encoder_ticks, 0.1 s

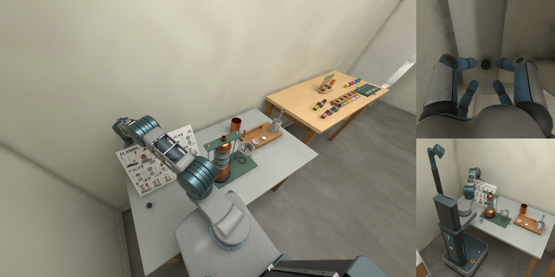R joints -13 -10 64 60 0 56 -111, 687 242 68, -1 0 -100, -70 71 0, 57, tips 0 -38 158, 38 0 158, 0 38 158, -38 0 158. Torso joints 587. Base. Camera 8 123 837, 57 -34 -75, -51 -86 0
1895,1933,2780,2727,2047,2688,785,57,0,-38,158,38,0,158,0,38,158,-38,0,158,587,0,0,2048

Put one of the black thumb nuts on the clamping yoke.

1895,1933,2790,2724,2047,2681,785,57,0,-38,158,38,0,158,0,38,158,-39,0,158,587,0,0,2048
